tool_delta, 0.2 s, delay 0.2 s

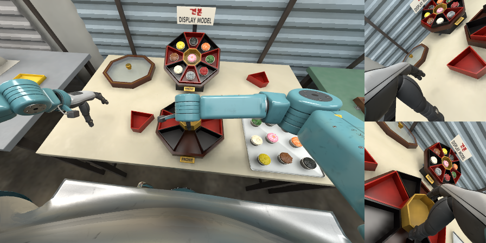R 34 455 311, 12 99 -1, 10 0 99, 87, tips 15 -3 124, 22 99 125, 4 99 125. L -351 426 319, 0 100 0, -15 0 -99, 96, tips 15 12 123, 21 -105 124, 4 -105 125. Base. Head 6 57. Camera 528, 0 84 54, 100 0 0

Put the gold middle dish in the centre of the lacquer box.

R499500508500511500485t503533500i498477502m500489500 L500500500t500500500i500500500m500500500 B500500500
